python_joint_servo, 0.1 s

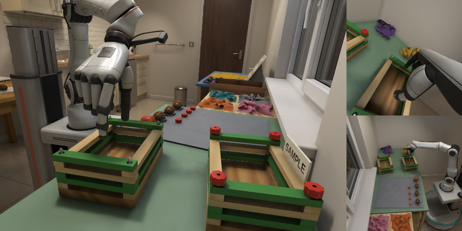R joints 40 5 97 -52 65 46, 454 -446 155, 1 -1 -100, 0 -100 1, 65, tips 21 9 177, 21 128 178, 9 62 105, -14 57 94, -31 55 85. Torso joints 348. Base. Camera 689 -908 347, -18 93 -32, 98 20 4
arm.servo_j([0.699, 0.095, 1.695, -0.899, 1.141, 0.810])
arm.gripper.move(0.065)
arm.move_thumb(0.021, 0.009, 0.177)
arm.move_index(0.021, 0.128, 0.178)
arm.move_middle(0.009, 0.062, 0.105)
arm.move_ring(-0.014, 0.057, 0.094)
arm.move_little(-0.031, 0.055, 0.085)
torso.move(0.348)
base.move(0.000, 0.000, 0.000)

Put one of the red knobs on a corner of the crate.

arm.servo_j([0.591, 0.035, 1.755, -0.958, 1.229, 0.884])
arm.gripper.move(0.050)
arm.move_thumb(0.021, 0.020, 0.177)
arm.move_index(0.021, 0.117, 0.178)
arm.move_little(-0.030, 0.055, 0.085)
